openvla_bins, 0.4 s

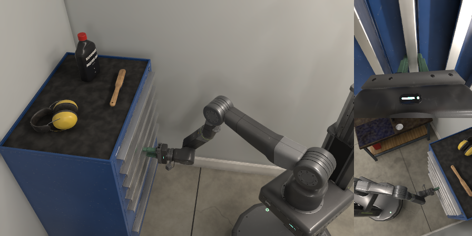R -168 172 1697, -99 -10 12, -1 -72 -69, 24. Camera 1362, -1 -72 -69

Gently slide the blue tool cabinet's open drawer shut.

127 129 127 128 128 128 104
